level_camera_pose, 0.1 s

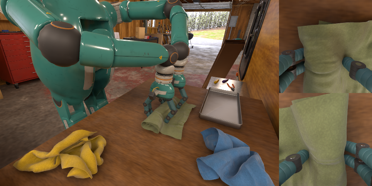R 85 320 494, -2 100 2, -85 -3 52, 51, tips 0 -34 145, 12 34 147, -12 34 146. L 156 321 604, -2 100 1, 85 2 -52, 52, tips 0 35 145, 12 -34 147, -12 -34 147. Base. Camera 1138, 1 41 91, 100 -3 0
R521580373498600502415497552051t500500500i500500500m500500500 L539580401498600501585502448052t500500500i500500500m500500500 B500500500

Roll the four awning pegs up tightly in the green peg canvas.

R521581374497600502415496552052t500499500 L539581401498600501585503447052t500501500i500501500m500501500
